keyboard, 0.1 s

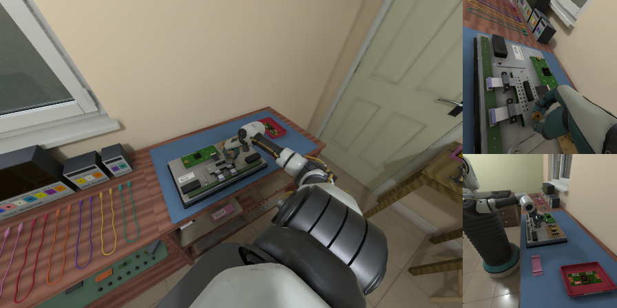R 2 621 568, 0 100 0, -97 0 26, 15, tips 14 32 124, 24 61 126, 6 62 126, -10 40 59, -21 39 53. Base. Head -46 46. Camera 713, 0 72 69, 100 0 0

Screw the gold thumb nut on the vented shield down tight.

> e6 x15
